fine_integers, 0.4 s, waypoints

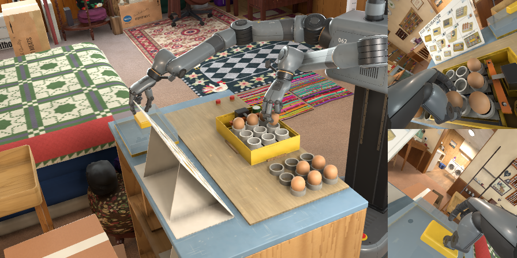R 735 -572 902, 17 -5 -98, 93 -31 18, 22, tips 16 20 123, 26 72 125, 6 44 75, -13 40 67. L 432 -151 894, -2 0 -100, -98 -20 1, 36, tips 17 -19 123, 26 -72 125, 6 -73 124, -13 -42 56. Base. Camera 1538 758 1704, -54 -67 -51, -74 66 -9
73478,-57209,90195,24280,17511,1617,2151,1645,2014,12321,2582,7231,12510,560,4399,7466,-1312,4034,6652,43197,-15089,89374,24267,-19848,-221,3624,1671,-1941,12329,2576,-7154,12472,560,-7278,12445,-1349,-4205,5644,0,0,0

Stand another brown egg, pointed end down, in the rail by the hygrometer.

73486,-57171,90208,24278,17513,1617,2197,1653,2033,12332,2572,7214,12507,560,4417,7505,-1320,4033,6662,43182,-15011,88306,24220,-19848,-196,2173,1744,-2966,12183,2581,-6605,12383,560,-6752,12293,-1336,-4209,5636,1,0,-2
